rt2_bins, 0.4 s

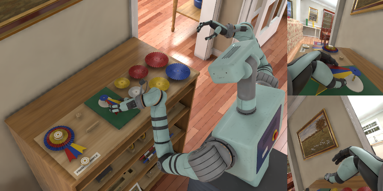R 415 -251 308, 26 95 -18, 90 -17 41, 38, tips 13 14 104, 18 64 106, 4 64 105. L 607 145 66, 87 -3 -50, -7 -100 -5, 39, tips 13 -12 104, 18 -63 105, 3 -64 106. Base. Camera -32 780 1073, 41 -55 -73, -80 -60 1

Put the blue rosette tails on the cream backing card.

0 128 128 128 128 128 128 137 128 128 128 128 128 128 128 128 128 127 124 127 128 128 128 143 128 128 128 128 128 128 128 128 128 128 128 128
